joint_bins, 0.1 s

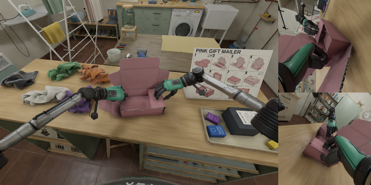R joints 58 34 -69 54 129 -73 -98, 513 -128 69, -3 38 -93, -10 92 38, 29, tips 16 32 123, 21 75 126, 4 77 125, -12 70 122, -28 71 109. L joints 32 42 -49 92 78 -36 -77, 526 102 50, 55 -10 -83, -4 99 -15, 0, tips 14 -42 123, 24 -53 125, 4 -53 125, -10 -43 56, -22 -42 51. Torso joints 364. Base. Head 0 46. Camera 90 0 572, 68 0 -73, 0 -100 0

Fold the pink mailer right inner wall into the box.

128 128 128 127 128 127 127 71 128 127 129 128 129 128 128 128 128 128 128 128 128 128 128 128 128 128 128 128 128 128 0 128 128 128 128 128 128 128 128 128 128 128 128 128 128 128 128 128 128 128 128 128
